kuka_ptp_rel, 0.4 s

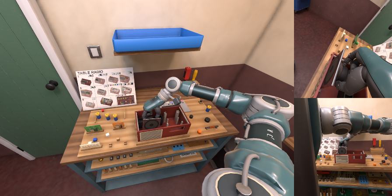R joints 62 79 -67 106 120 -63 -47, 437 -252 163, -13 13 -98, 41 91 7, 24, tips 13 20 124, 16 72 125, 6 45 63, -10 43 56, -22 42 51. Torso joints 718. Base. Head -31 40. Camera 126 -49 629, 66 -39 -64, -51 -86 0

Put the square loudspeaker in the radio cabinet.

PTP_REL {A1 -1.30, A2 0.30, A3 -0.46, A4 0.33, A5 -0.15, A6 1.41, A7 -0.95}
GRIP(8.2)
